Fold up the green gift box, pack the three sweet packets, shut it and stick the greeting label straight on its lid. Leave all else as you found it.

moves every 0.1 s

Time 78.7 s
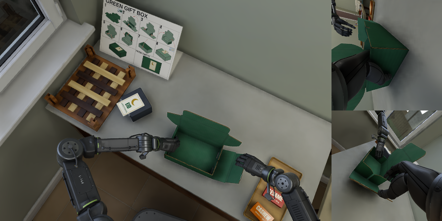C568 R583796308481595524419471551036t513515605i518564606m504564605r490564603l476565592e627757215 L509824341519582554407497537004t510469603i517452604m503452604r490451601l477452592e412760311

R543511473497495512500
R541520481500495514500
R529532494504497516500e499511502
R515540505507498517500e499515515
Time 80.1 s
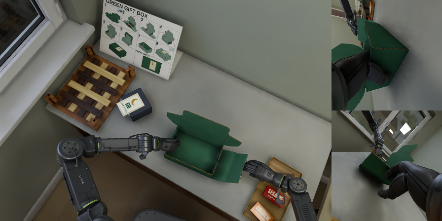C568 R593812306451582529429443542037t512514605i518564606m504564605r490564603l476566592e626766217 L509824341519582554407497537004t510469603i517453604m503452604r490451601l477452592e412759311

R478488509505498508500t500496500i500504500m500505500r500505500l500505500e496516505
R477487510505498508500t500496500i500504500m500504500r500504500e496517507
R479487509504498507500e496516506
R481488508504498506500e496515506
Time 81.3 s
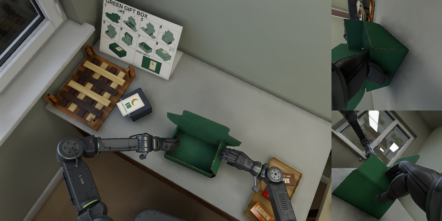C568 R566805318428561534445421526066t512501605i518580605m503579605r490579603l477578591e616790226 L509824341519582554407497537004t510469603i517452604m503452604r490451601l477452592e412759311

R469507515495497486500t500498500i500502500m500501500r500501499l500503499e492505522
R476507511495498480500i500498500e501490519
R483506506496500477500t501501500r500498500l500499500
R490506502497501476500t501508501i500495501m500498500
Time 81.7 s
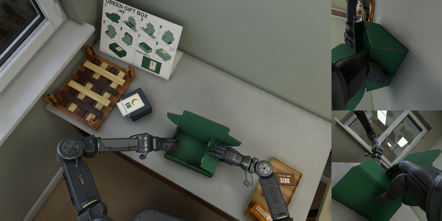C568 R558808322440574529431433528069t512499605i518581605m503579605r490579602l477580590e615789233 L509824341519582554407497537004t510469603i517453604m503452604r490451601l477452592e412759311

R492506500498502475500t501517500i500491501m500495500r500498500l500498501
R494506500498502475500r500495500l500496502
R495506500499503475500t500507500i500497500m500498500
R495507500499503475500t500503500i500499500
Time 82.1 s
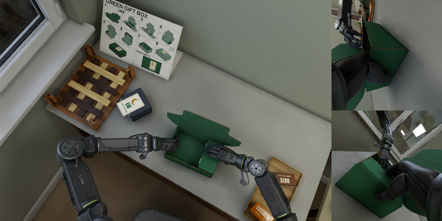C568 R556811322460587528418452531059t513505605i518576606m503576605r490576602l477577591e618782235 L509824341519582554407497537004t510469603i517453604m503452604r490451601l477452592e412759311

R496508500500504475500
R497509500501504475500t500506500i500496500m500497500r500496500l500497500
R498510500502505476500l500496500
R499510500504505477500t500505500i500497500m500496500r500496500
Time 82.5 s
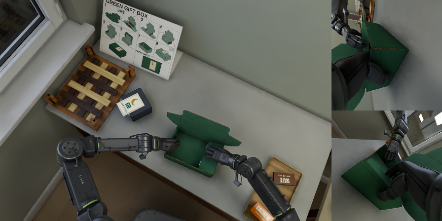C568 R556814322490595530409480535053t512508605i517574605m503574605r490571602l477572592e619776239 L509824341519582554407497537004t510469603i517453604m503452604r490451601l477452592e412759311

R500510500506505478500t501506500i500496500m500496500r500497500l500497500 Lt505473486i500513493r500501500l501502500
R501510499508505481500i500496500r500497500
R502509499510504484500t501505499i500495500m500496500r500496500l500497500
R502508498512503488500t500505499i500495500m500496500r500496500l500496500
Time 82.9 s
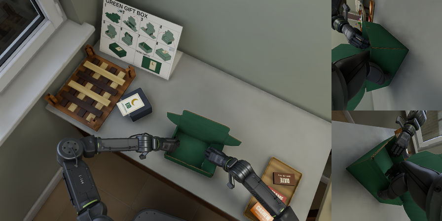C568 R557817322513592537408497539045t513513605i518570605m503570605r490567602l477569592e619776240 L509824341519582554407497537004t510469603i518453604m503452604r490451602l477452592e412759311

R503507498513501491500t500505499i500495500m500496500r500496500l500496500
R503506497513501494500t500505500i500495500m500496500r500496500l500496500
R504506497511500495500t501507500i500495500m500496500r500496500l500496500e503503489
R503506498508500497500t501508499i500494499m500496499r500496500
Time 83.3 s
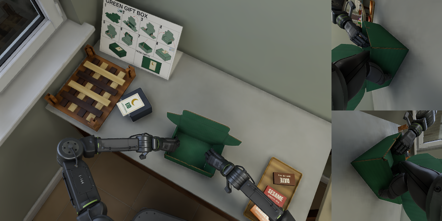C568 R558819321521584549409499541035t512517604i518566605m503564605r490562602l477564592e619777236 L509824341519582554407497537004t510469603i518453603m503452604r490451602l477452592e412759311

R504506498t501509498i500493499m500496499r500496500l500497500
R504505498503499500500t501509499i499491499m500495500r500497500l500497500
R504504498502499501500t502508499m500496500r500498500l500497500
R504504498502498502500t502508499i499491499m500496500r500498500l500497500
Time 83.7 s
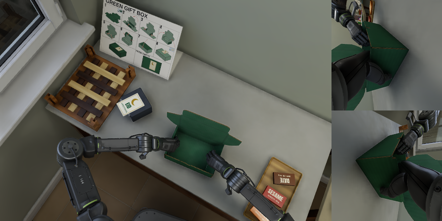C568 R559820321521582553408498540025t512523603i517563605m503560605r490558602l477560592e620777234 L509824341519582554407497537004t510469603i518453604m503452604r490451602l477452592e412759311

R504506498501497504500t502510498i500488498m500495499r500497500l500497500
R505506498502494506500t502510497i500487497m500494498r500497500l500497500
R505506498503494507500t503511497i500487497m501493498r500497500l500497500
Rt503511497i500488497
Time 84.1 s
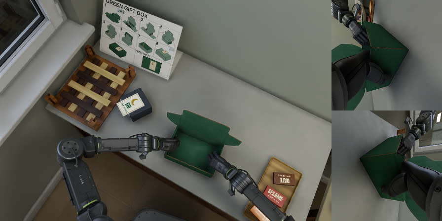C568 R560821321514582556407492535017t512528602i518558605m503557604r490555602l477556592e621776232 L509824341519582554407497537004t510469603i518453603m503452604r490451602l477452592e412759311

Rt504511497i499488497m500494499r500497500l500498500
R501502499500499501500t504512497i499488497m500494499
Rt504514496i499488497m500493498r500496499l500498500
Rt504515495i500487497m500493498r500495498l500498500
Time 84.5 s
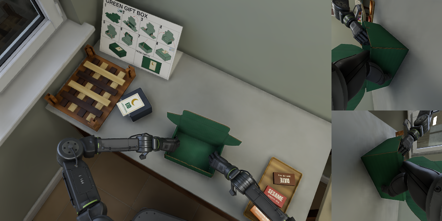C568 R561822321512581557406491534013t512529603i517555605m503554605r490553603l477554592e621776231 L509824341519582554407497537004t510469603i518452604m503452604r490451602l477452592e412759311

Rt505517494i500487496m500493497l500498500
Rt505518493i500487495m500492497l500498500
Rt506519492i499487495
Rt506520492m501493497
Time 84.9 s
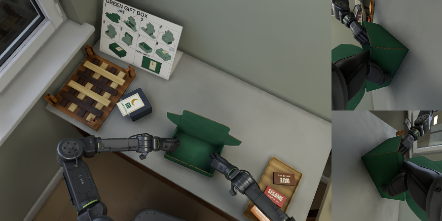C568 R561822321513582556406491534009t511530602i518552604m503552604r490551602l477552592e621776231 L509824341519582554407497537004t510469603i518452604m503452604r490451602l477452592e412759311

Rt506521491m501493497r500497499
Rt506522491i500488495
Rt506522490i500488495m500493497r500496499
Rt507523490i499488495
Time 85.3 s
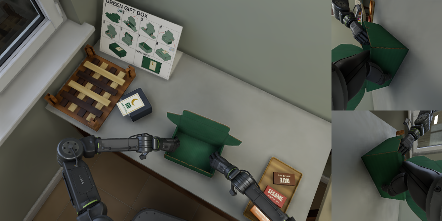C568 R561822321513582556406491534007t512531602i518551604m504551604r490551602l477551592e621776231 L509824341519582554407497537004t510469603i518452604m503452604r490451602l477452592e412759311

hold
Rr501496499
Ri500489496
hold
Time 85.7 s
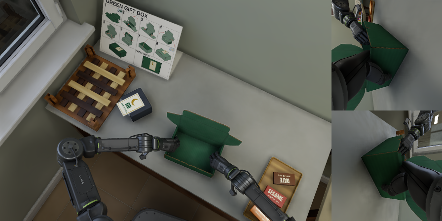C568 R561822321513582556406492534006t512531602i517550604m503550604r490550602l477551592e621776231 L509824341519582554407497537004t510469603i518452604m503452604r490451602l477452592e412759311

Rr500496498
hold
R499502500501498502500t507520491i500492496
R499504499503494506500t506514495i500495498m500497498r500497499
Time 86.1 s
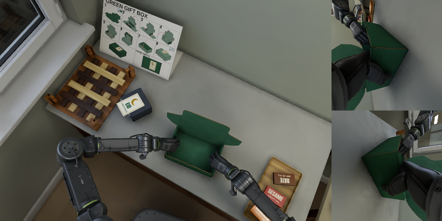C568 R561822321513582556406491534005t512531602i517549604m503549604r490549601l477551592e621776231 L509824341519582554407497537004t510469603i518452604m503452604r490451602l477452592e412759311

R500506498504491509500t506510497i500498499m500498499r500498499
R501509499505492509500t506508498i500499500m500499499 Li499513494m501507497r500502499l500501499
R502513499t506508498i500501500r500499500
R501515499501499500500t502509497i500499499m500501500r500500501
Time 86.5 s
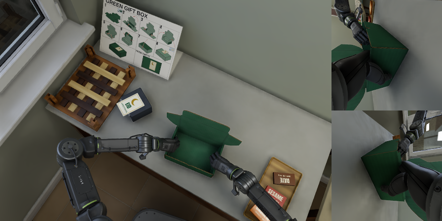C568 R561821321504581559405484528009t512528603i517550604m503550604r490549602l477551592e622774230 L508824340519582554407497537004t511468603i517452604m503452604r490451601l477452592e413759312

R500517499498503494500t502508498i500499500
R498517500497506490500t502506498
R498516501497507489500r500498499
R499514501498506490500t503506499m500500501
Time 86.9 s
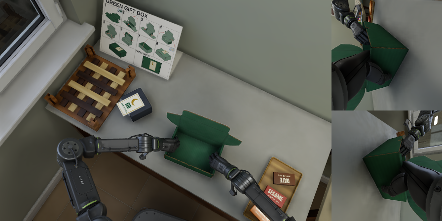C568 R561823320513583554406493534009t510529603i517551604m503551604r489550602l477551592e621776232 L508824341519582554407497537004t510469603i516452604m504452604r489451601l477452592e413759312

R500513502499505492500t503505499i500500499
R501509502500505493500
R501506502501504494500r500499500
R501504502502503495500t504506499i500498501m500499500l500498500
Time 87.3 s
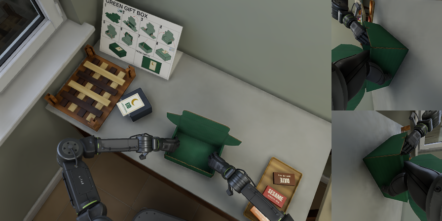C568 R560824320522583551408500539010t510528603i517551604m503551605r489549602l477551592e620778234 L508824341519582554407497537004t510469603i516452604m504452604r489451601l477452592e413759311

hold
Rt503506499i500498500
Rt502507498i500497499m500498499l500498500
R501505501
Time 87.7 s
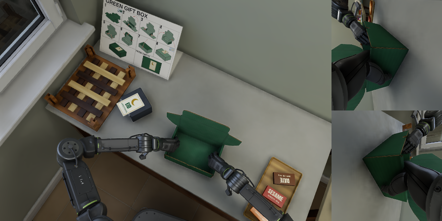C568 R561823320524582551408502540009t511529604i517551605m503551605r489550602l477549592e620778234 L508824341519582554407497537004t510469603i516452604m504452604r489451601l477452592e412759311

hold
hold
hold
R501504501502498502500m500499500r500498499
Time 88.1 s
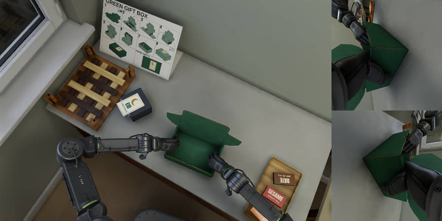C568 R561823320525582551409502540008t511529603i517550604m503550604r489549602l477548592e620778234 L508824341519582554407497537004t510469603i516452604m504452604r489451601l477452592e412759311

R501503501503495505500
R502502500504493508500t501507498
R502501500505492509500r501500500
R503502499506490511500
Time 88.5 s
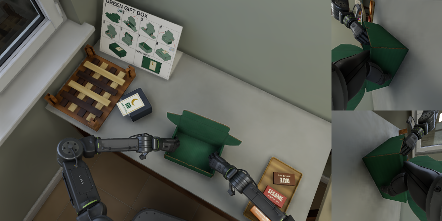C568 R560823320515583554406494534010t511527604i517550604m503550605r490549602l477548592e621777233 L508824341519582554407497537004t510468603i516452604m504452604r489451601l477452592e412759311

R504503499507490513500e506488490
R505506499507492511500e504491493
R504510499505496507500t502510498
R502512499502500499500
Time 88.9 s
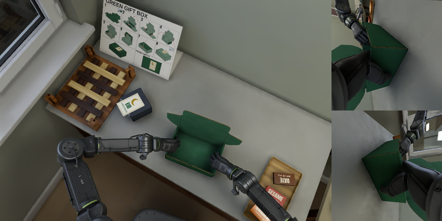C568 R561822321504581558406484529013t512525605i517550605m503550605r490549602l477548592e622774231 L509824340518582554407497537004t511468603i516452604m504451605r489451601l477452592e413759312

R500513499499503494500
R499514499498505490500t502511497 Lt503475487i500515494
R498514500498506490500
R499513501499506491500
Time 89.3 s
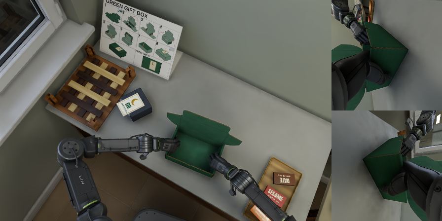C568 R561823320515583554406494535011t510527604i517551605m503551605r490550602l476549592e621775233 L509824340518582554407497537004t510468603i515452604m504452604r489451601l477452592e413759312

R500512502500506492500
R501509502500505493500
R501505502500504494500
R501504502501503495500
